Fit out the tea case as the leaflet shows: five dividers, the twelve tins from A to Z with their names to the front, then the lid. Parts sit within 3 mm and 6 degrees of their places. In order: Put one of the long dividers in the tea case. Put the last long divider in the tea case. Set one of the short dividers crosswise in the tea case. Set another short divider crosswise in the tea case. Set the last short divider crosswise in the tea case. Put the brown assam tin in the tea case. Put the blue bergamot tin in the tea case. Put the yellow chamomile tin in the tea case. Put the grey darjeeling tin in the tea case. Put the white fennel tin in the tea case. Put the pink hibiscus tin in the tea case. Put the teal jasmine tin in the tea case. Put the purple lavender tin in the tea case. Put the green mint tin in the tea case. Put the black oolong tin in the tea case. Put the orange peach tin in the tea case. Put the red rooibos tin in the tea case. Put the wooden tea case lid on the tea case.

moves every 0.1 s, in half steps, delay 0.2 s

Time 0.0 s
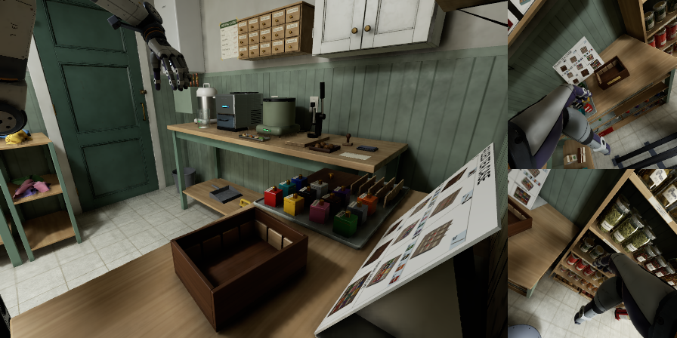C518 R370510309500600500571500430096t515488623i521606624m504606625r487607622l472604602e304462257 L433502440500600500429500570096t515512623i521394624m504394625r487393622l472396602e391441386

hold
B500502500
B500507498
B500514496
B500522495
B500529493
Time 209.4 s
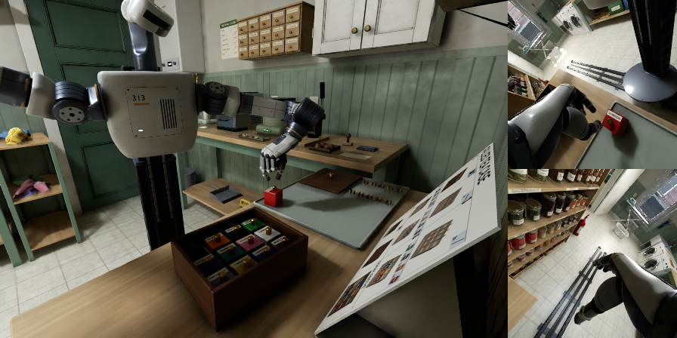C518 R374509332500600500443500418096t515488623i521606624m504606625r487607622l472604602e310481375 L513572429500600500597500526007t515469624i516437625m506457572r490460564l478461558e540529513

L503506506
hold
hold
hold
L499504499
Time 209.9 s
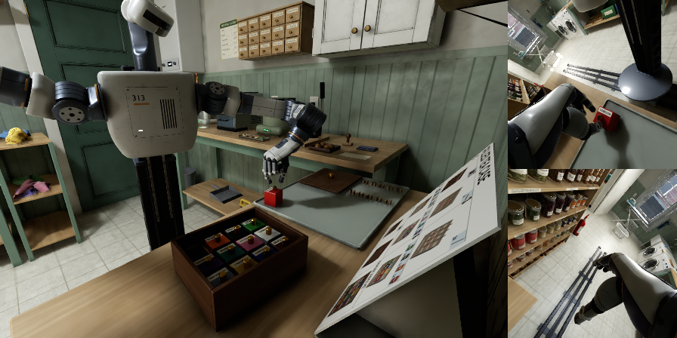C518 R374510332500600500443500418096t515488623i521606624m504606625r487607622l472604602e310481375 L514574431500600500597500523011t515472625i515435626m506457574r490460566l478461560e540528514

L499512499
L499522499
L499528499501500499500t500493500i501507500
L499524499
L499518499t500493499i501507499
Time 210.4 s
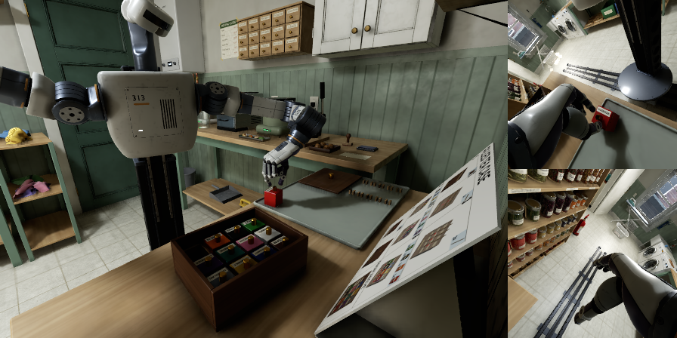C518 R374510332500600500443500418096t515488623i521606624m504606625r487607622l472604602e310481375 L514578431500600500597500523009t515471625i515436626m506457574r490460566l478461560e540530514

Lt500494499i501507499
L499504501t500496499i500504499
Lt501493498i501507498m500500497r500499498l501500498
Lr500500497
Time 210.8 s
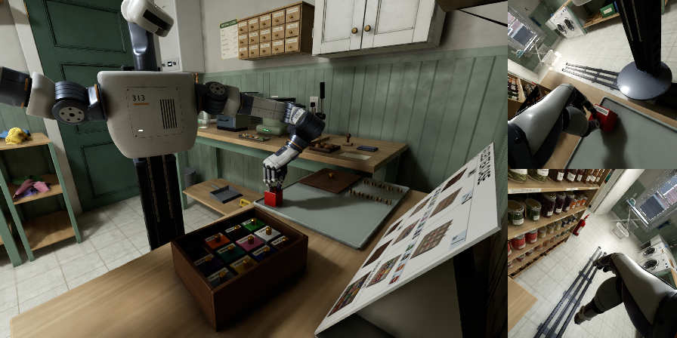C518 R374509332500600500443500418096t515488623i521606624m504606625r487607622l472604602e310481375 L514580431500600500597500523002t515466625i516442626m506457574r490460566l478461560e540530513

Lm500500497r500500497l501500497
Lm500500497r500500497
Lm500500497r500500497l500500498
L500492500
L500474500m500500497r500499498l500499498
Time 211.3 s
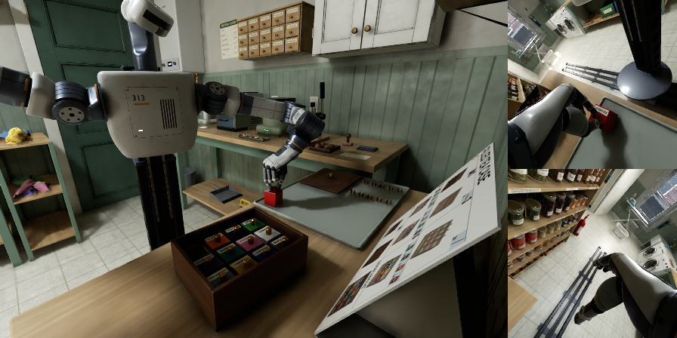C518 R374510332500600500443500418096t515488623i521606624m504606625r487607622l472604602e310481375 L514580431500600500597500523001t515466625i516442626m506456570r490460562l479461556e540530513

L501444499
L501410499
L496394490500502500500
L484396476
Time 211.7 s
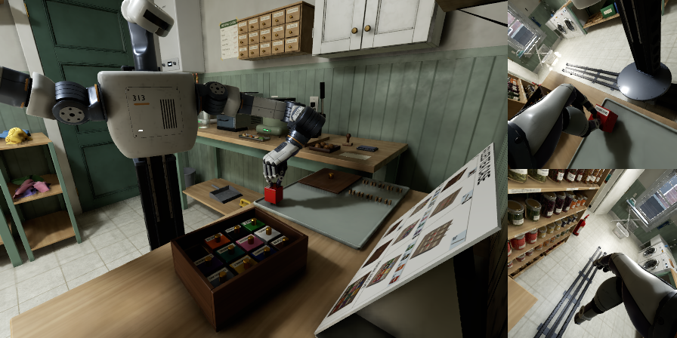C518 R374510332500600500443500418096t515488623i521606624m504606625r487607622l472604602e310481375 L514573431500600500597500523001t515466625i516442626m506456567r491459560l479460554e541528513

L471422453500504500500e514510428
L457452426500506500500e512522398
L447480408501508501500e504532377
L438494397501508501500e495530369
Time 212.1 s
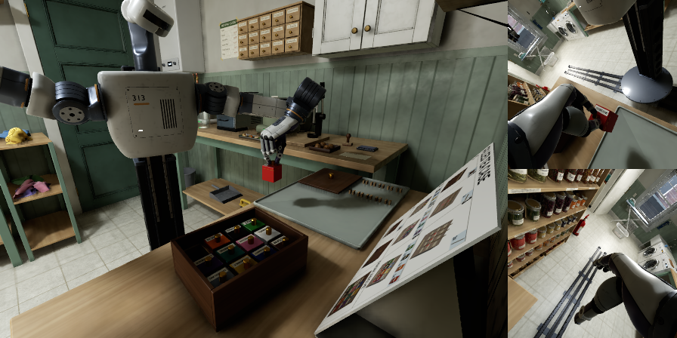C518 R374509332500600500443500418096t515488623i521606624m504606625r487607622l472604602e310481375 L510554425501600500598500521001t515466625i516442626m506456567r491459560l479460554e543530500

L438500394500508500500
L437500393499508499500
L437500395499508499500
L437500395500508500500
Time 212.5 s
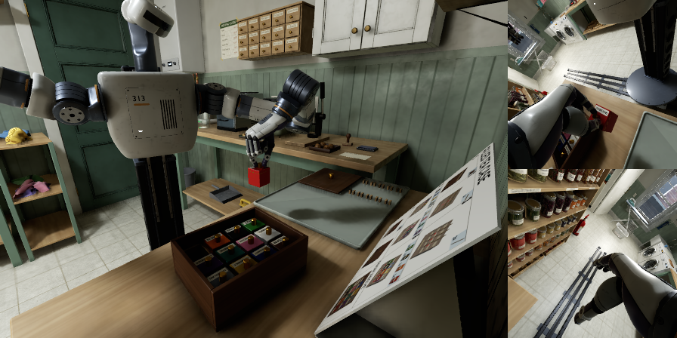C518 R374510332500600500443500418096t515488623i521606624m504606625r487607622l472604602e310481375 L498553404500600501599500516001t515466625i516442626m506456567r491459560l479460554e540535473

L438500394499508501500
L438500394497508500500
L437502395497508500500e444482397
L438504397499510499500
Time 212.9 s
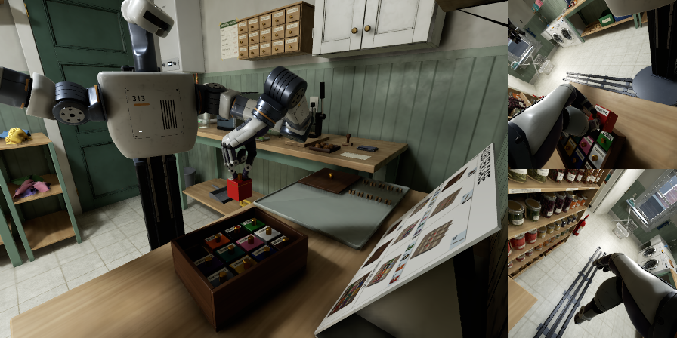C518 R374510332500600500443500418096t515488623i521606624m504606625r487607622l472604602e310481375 L485553382500600501600500510001t515466625i516442626m506456567r491459560l479460554e531535449

L441510400499508499500
L445518407497508500500
L457524423497506500500
L472522448
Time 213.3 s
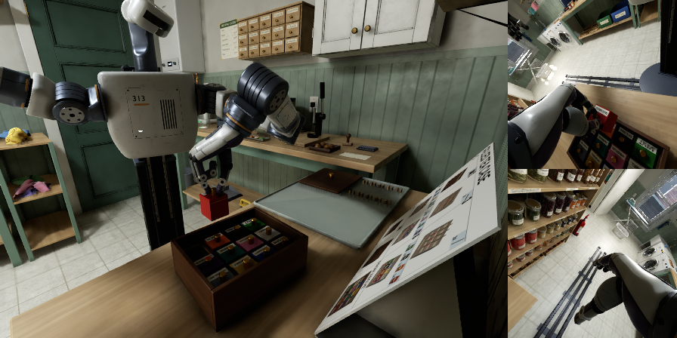C518 R374510332500600500443500418096t515488623i521606624m504606625r487607622l472604602e310481375 L473554362501600501600499504001t515466625i516442626m506456567r491459560l479460554e517531430

L485514472
L494506489499500501500
hold
hold
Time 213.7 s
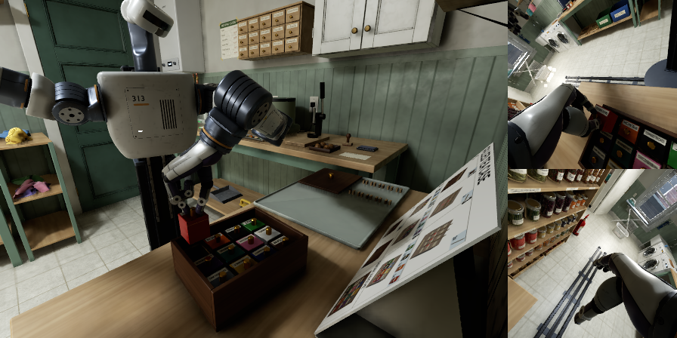C518 R374510332500600500443500418096t515488623i521606624m504606625r487607622l472604602e310481375 L467558352501600500600499502001t515466625i516442626m506456567r491459560l479460554e510530424

hold
hold
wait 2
L500506500
L500514500501498501500
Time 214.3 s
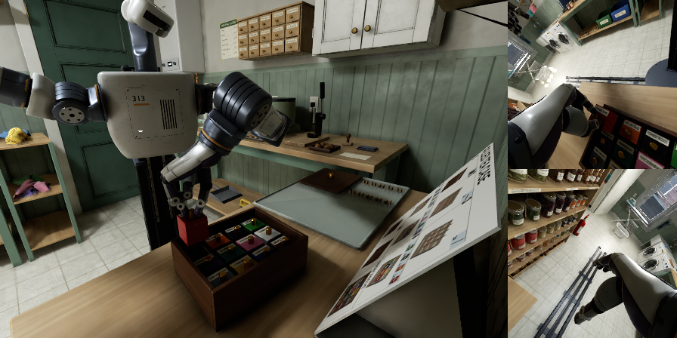C518 R374510332500600500443500418096t515488623i521606624m504606625r487607622l472604602e310481375 L467558352500600500600500501001t515466625i516442626m506456567r491459560l479460554e510531424

L501530499503496503500
L501544499503496503500
L500556500
L500560500
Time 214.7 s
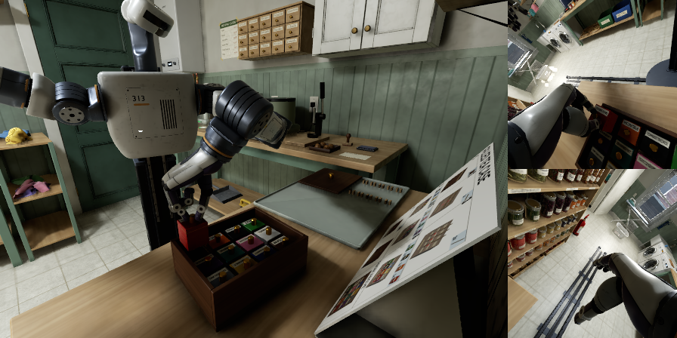C518 R374510332500600500443500418096t515488623i521606624m504606625r487607622l472604602e310481375 L467563352499600501600501503001t515466625i516442626m506456567r491459560l479460554e510534425

L500558500e499524510
L500550500e500516508
L500536500
L501524501
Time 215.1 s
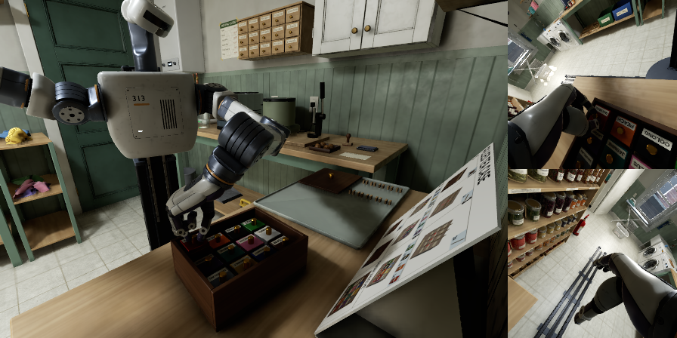C518 R374509332500600500443500418096t515488623i521606624m504606625r487607622l472604602e310481375 L467575352498600502600502504001t515466625i516442626m506456567r491459560l479460554e509538426

L500510500
hold
hold
L500500500t500497499i500503499
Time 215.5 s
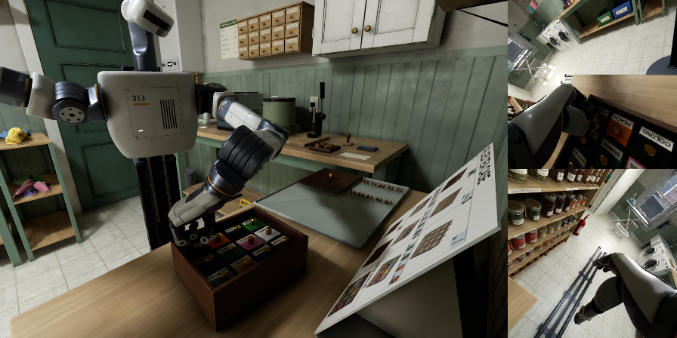C518 R374510332500600500443500418096t515488623i521606624m504606625r487607622l472604602e310481375 L467578352498600502600501504003t515466625i516441626m506456567r491459560l479460554e509540427

Lt500499500i500501500
Lt500502500i500498500
Lt500504500i500496500
hold
Lt500502500i499497500
Lm500500502r500500502l500500502
Lt500499500r500502503l500501504
L500488500m500500502r500502503l500501504
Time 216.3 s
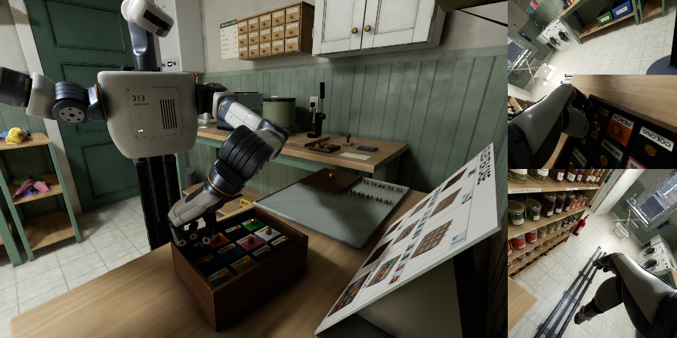C518 R374510332500600500443500418096t515488623i521606624m504606625r487607622l472604602e310481375 L467578352498600502600501504008t515470625i515437626m506456567r491459560l479460555e509540427

L500466500m500500502r500501503
L500446500m500500502l500500502
L499440501m500500502
L500450500m500500502r499499501
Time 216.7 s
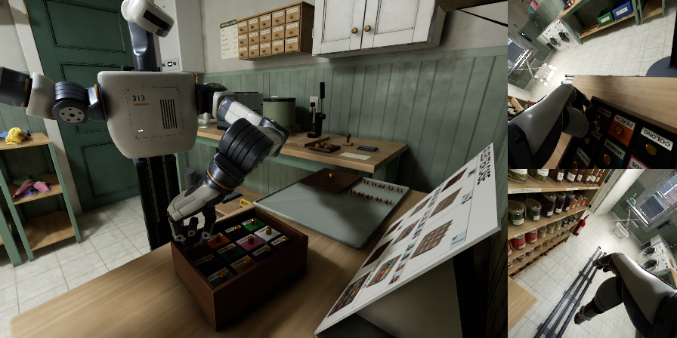C518 R374510332500600500443500418096t515488623i521606624m504606625r487607622l472604602e310481375 L467572352498600501600501504007t515469625i515437626m507456570r491461564l478461559e510537426

L500474500m500500502r499499501
L500494500m500500502r500499501
Lm500500502
Lm500500502r500500501
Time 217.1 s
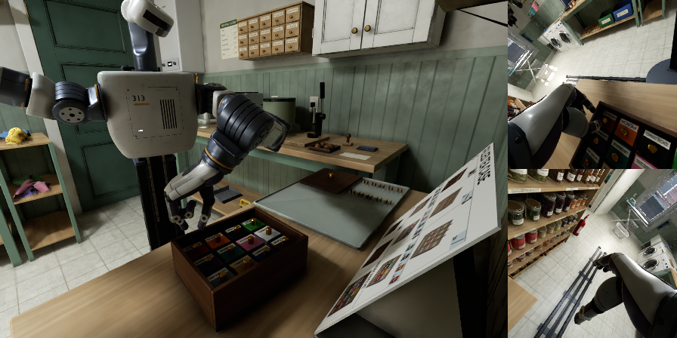C518 R374510332500600500443500418096t515488623i521606624m504606625r487607622l472604602e310481375 L467566352499600502600501504007t515469625i515437626m507457573r490460565l478461560e510535425

hold
Lt500505501i500494501m499500505
Lt500518502i502480502m499498519
Lt500531501i505469501m497478542
Lt501533499i504470499m497446545
Lt500527496i506477496m500446529
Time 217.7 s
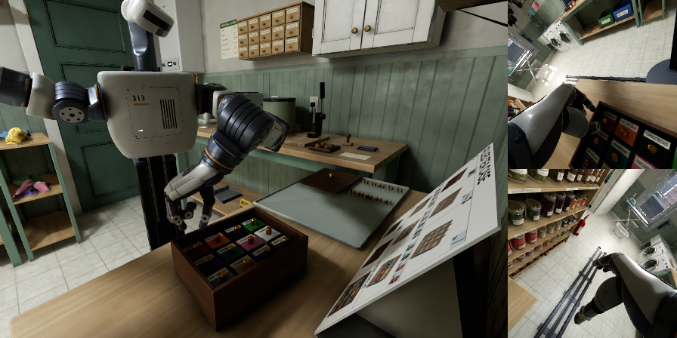C518 R374510332500600500443500418096t515488623i521606624m504606625r487607622l472604602e310481375 L467566352499600502600501504024t515480626i516424628m506457587r490460566l478461560e510535425

Li505487497m503460508
Lm503482500
hold
hold
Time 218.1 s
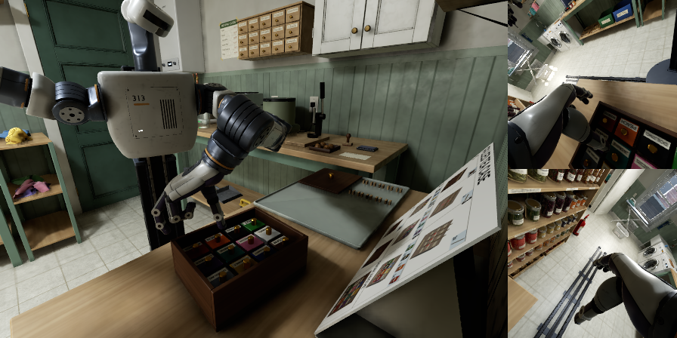C518 R374510332500600500443500418096t515488623i521606624m504606625r487607622l472604602e310481375 L467566352499600502600501504096t515511623i523395624m506399626r490460566l478461560e510535425

L507500510500498500500t500483501i500515501m500511499
L519500521500494500500
L538500542500490500500t500485501i500513500m500511500
L552500561500486500500t500487500i500511500m500513500
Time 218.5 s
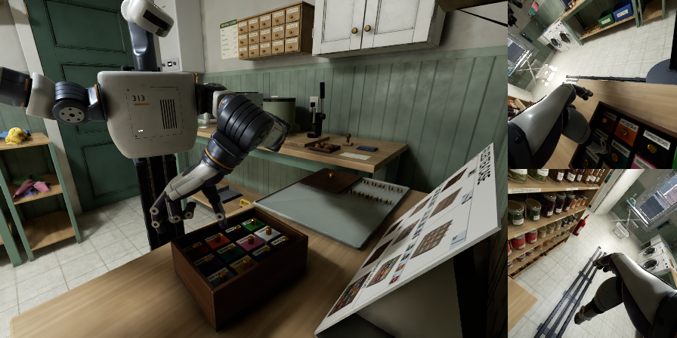C518 R373510332500600500443500418096t515488623i521606624m504606625r487607622l472604602e310481375 L468566353499600502600501504086t515503624i524403626m506400625r490460566l478461560e512535427

L567500578501482501500t500485500i500512500m500512500e573518586
L574500587501480501500t500487500i500512500m500512500e575514601
L580500593500480500500t500489500i500512500m500512500e572508610
L577500593500480500500t500492500i500511500m500512500
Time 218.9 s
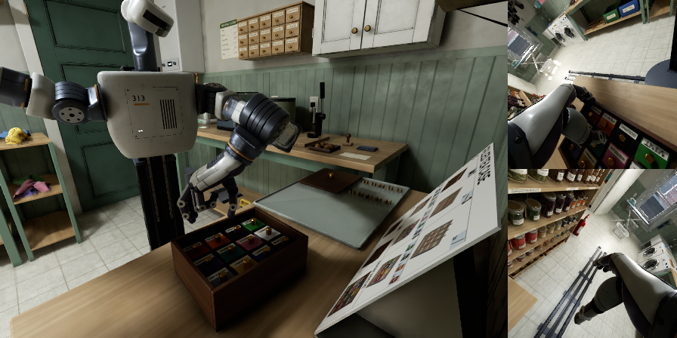C518 R374510332500600500443500418096t515488623i521606624m504606625r487607622l472604602e310481375 L479566366498600501599502515053t515485624i524419625m506416625r490460566l478461560e526539444

L579500591500480500500t500498500i500505500m500510500
L579500591500480500500t500498500i500504500m500505500
L579500591500478500500m500501500
L580500593503478500500t501495499i500504499m500501499r500500498l501500498
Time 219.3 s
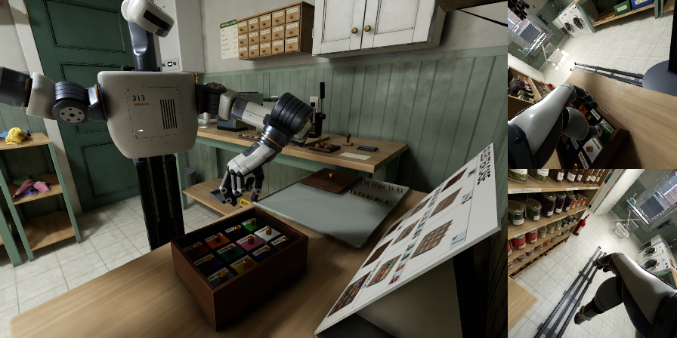C518 R374510332500600500443500418096t515488623i521606624m504606625r487607622l472604602e310481375 L495566385499600500596501529033t515477624i524430625m506429625r490460566l478461560e537540467

L581500594503480500500t500498500i500501500m500501500r500500499l501500500
L580500593500480500500i500499500r500500501
L579500594500478500500t500501500r500500501e507458623
L577500593501480499500t500501500e500450619
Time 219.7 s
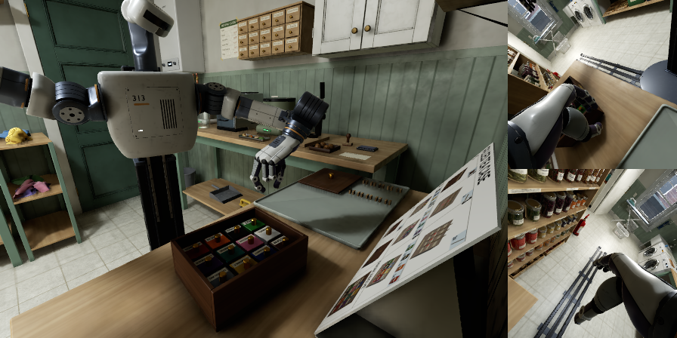C518 R374509332500600500443500418096t515488623i521606624m504606625r487607622l472604602e310481375 L511566403499600500590501543028t515474624i524432625m506431625r490460565l479461559e542536492

L579500591501480499500e491446611
L580502593500478500500e483442608
L580500593500478500500e478432598
L580500593501480499500e474426588
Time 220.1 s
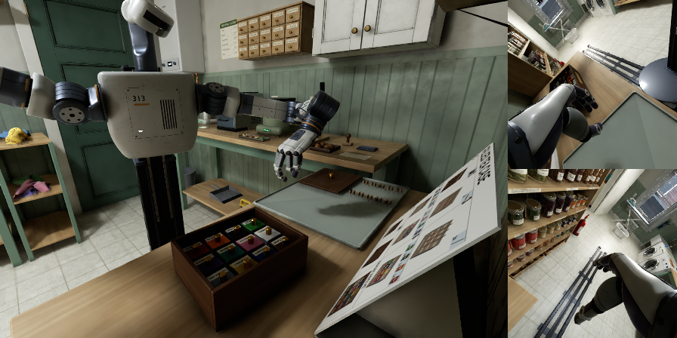C518 R374509332500600500443500418096t515488623i521606624m504606625r487607622l472604602e310481375 L527566422499600500583501556029t515475624i524431625m506431625r490460566l479461560e540525515

L580500593501480499500
L580502593501478501500
L580500593500478500500
L579500591500480500500
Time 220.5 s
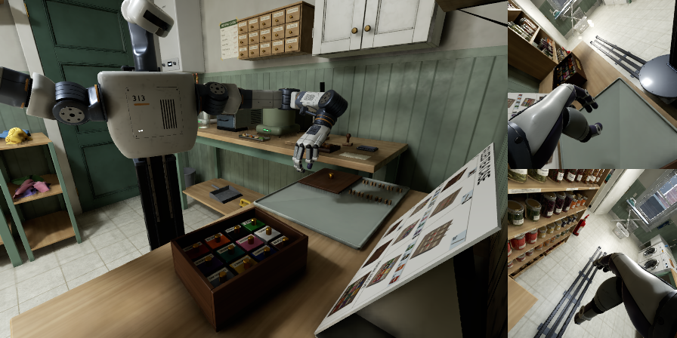C518 R374509332500600500443500418096t515488623i521606624m504606625r487607622l472604602e310481375 L543566441499600500574501568029t515475624i524431625m506431625r490460566l479461560e535510531

L580500593501480499500
L580504593501480499500
L577514593501478499500
L576526589500480500500
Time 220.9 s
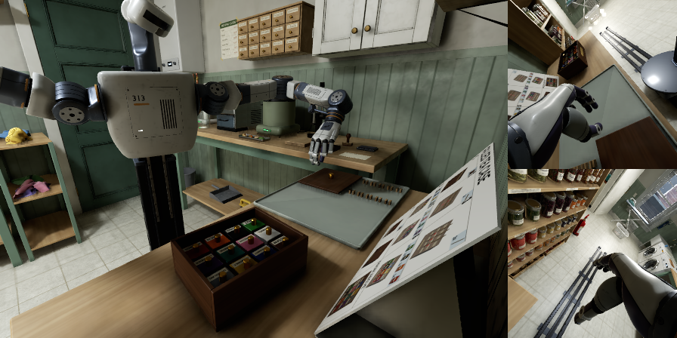C518 R374510332500600500443500418096t515488623i521606624m504606625r487607622l472604602e310481375 L560566460499600500563501578029t515475624i524431625m506431625r490460566l479461560e529500539

L565540576500484500500
L551552560501486499500
L533556537
L517550519501496499500
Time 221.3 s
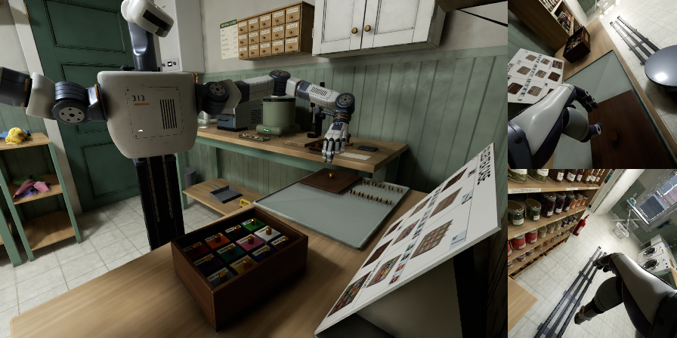C518 R374509332500600500443500418096t515488623i521606624m504606625r487607622l472604602e310481375 L574572476499600499552501585029t515475624i524431625m506431625r490460566l479461560e528500540

L507538507
L501524501
L500512500
hold
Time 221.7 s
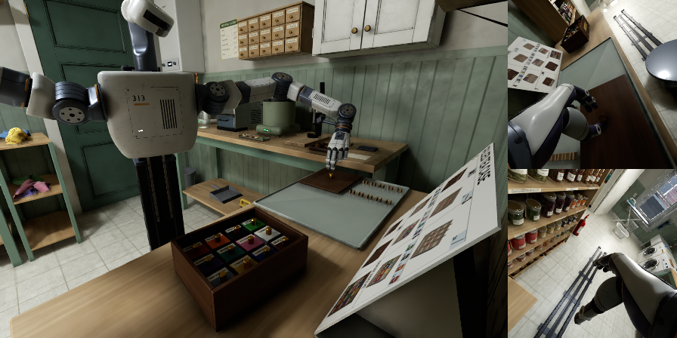C518 R374510332500600500443500418096t515488623i521606624m504606625r487607622l472604602e310481375 L577581480500600500550500587029t515475624i524431625m506431625r490460566l479461560e530502538

hold
hold
hold
L499506499
L497514500
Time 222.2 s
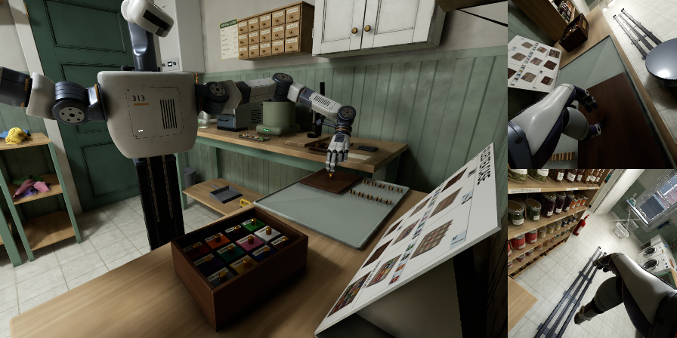C518 R374510332500600500443500418096t515488623i521606624m504606625r487607622l472604602e310481375 L577582480500600500550500587029t515475624i524431625m506431625r490460566l479461560e530502538

L497526500
L499532499
L499530499
L500520500
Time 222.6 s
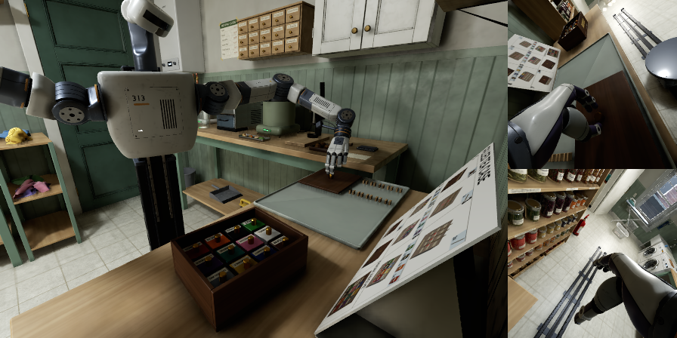C518 R374510332500600500443500418096t515488623i521606624m504606625r487607622l472604602e310481375 L577586480500600500550500587029t515475624i524431625m506431625r490460566l479461560e530504537

L500510500
hold
hold
hold
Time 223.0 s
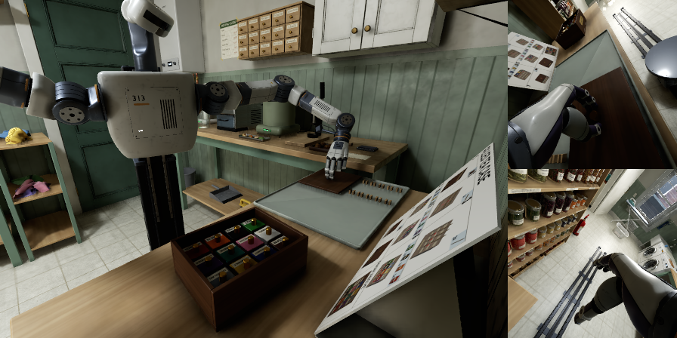C518 R374510332500600500443500418096t515488623i521606624m504606625r487607622l472604602e310481375 L577589480500600500550500587029t515475624i524431625m506431625r490460566l479461560e531505537

Lt500495500i500505500m500505500
hold
Li500505500m500505500
Lt500496500i500505500m500505500
Lt500496500i500505500m500505500
Lt500496500i500505500m500505500
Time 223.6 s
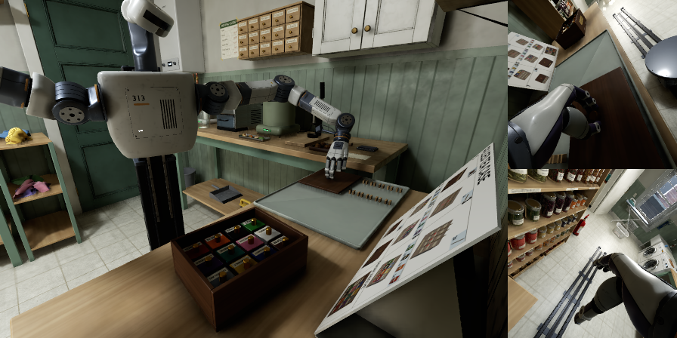C518 R374510332500600500443500418096t515488623i521606624m504606625r487607622l472604602e310481375 L577589480500600500550500587019t515470624i524436625m506436625r490460566l479461560e531505537

Lt500501500i500501500m500505500
Lt500496499i499502499m500501499
Lt501490497i499504498m500503498r500500498l500500498
Lt501489497i499505498r500500497
L500492500r500500497l501500497
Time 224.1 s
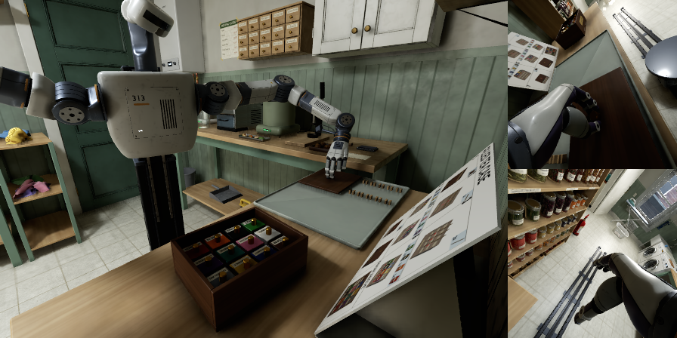C518 R374510332500600500443500418096t515488623i521606624m504606625r487607622l472604602e310481375 L577589480500600500550500587015t515470625i524439625m506440626r490460566l479461560e531505537

L500478500r500500497
L500450500t501490497m500504498r500500497l501500498
L500418500t501489497i499506498m500505498r500500497l500500498
L496396496t501488496i499507498r500500497l500500498
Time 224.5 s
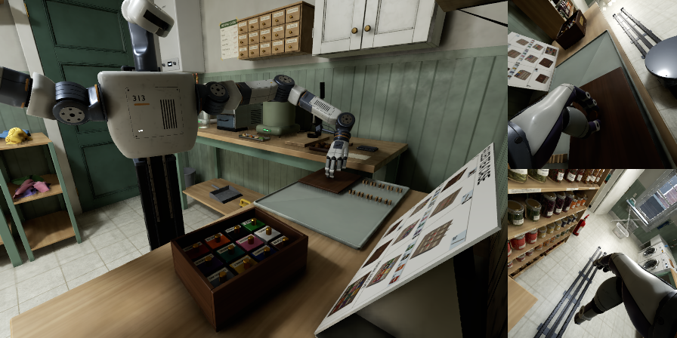C518 R374510332500600500443500418096t515488623i521606624m504606625r487607622l472604602e310481375 L577587480500600500550500587013t515468624i524439625m506440625r490460562l479461556e530503538

L490392488t501487496r500500497l500500498
L477410469l500499498
L465440447m499506498r500499498l500499498
L452468429499502501500
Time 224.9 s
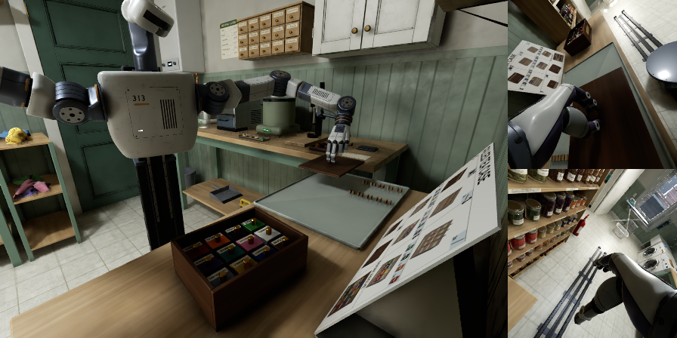C518 R374509332500600500443500418096t515488623i521606624m504606625r487607622l472604602e310481375 L576568479500600500550500587013t515467624i524439625m506440625r490460559l479460554e526497541

L441488414
L434496407500502500500t501488497r499499499l500499499
L431498404500504500500
L433498405
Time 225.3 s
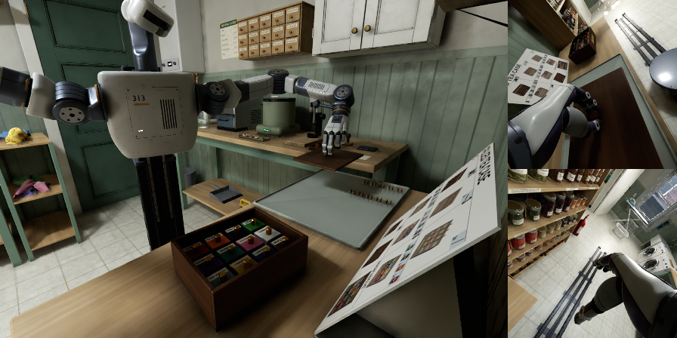C518 R374509332500600500443500418096t515488623i521606624m504606625r487607622l472604602e310481375 L565562464500600500551500586012t515467624i524439625m506441625r490459557l479459552e527498540

L435498405r500498499
L434498404500502500500
L433496403
L433498405499502501500
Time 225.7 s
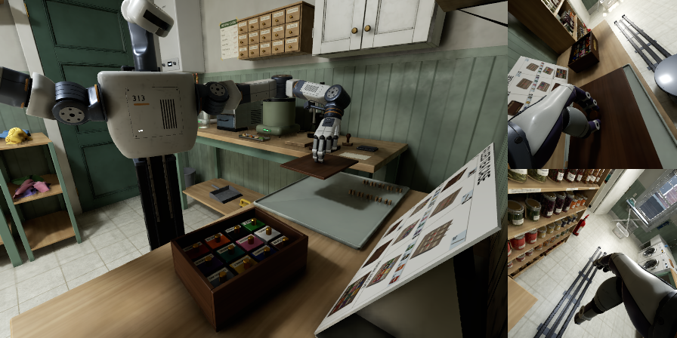C518 R374509332500600500443500418096t515488623i521606624m504606625r487607622l472604602e310481375 L552562445500600500552500585012t515467624i524439625m506441625r490458556l478459551e533506534

L431498404497502500500
L433498405499504499500
L434496404
L434496404500502500500
